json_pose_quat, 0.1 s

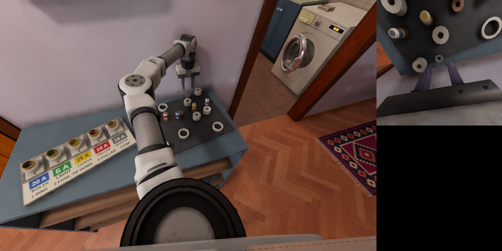R 903 -43 889, 0 0 -100, -20 98 1, 39. Base. Camera 244 -5 1418, 60 -4 -80, -6 -100 0
{"arm": {"position": [0.903, -0.043, 0.889], "rotation": [0.002, 0.102, -0.995, -0.002], "gripper": 0.039}, "base": [0.000, 0.000, 0.000]}

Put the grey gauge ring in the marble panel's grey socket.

{"arm": {"position": [0.904, -0.043, 0.883]}}
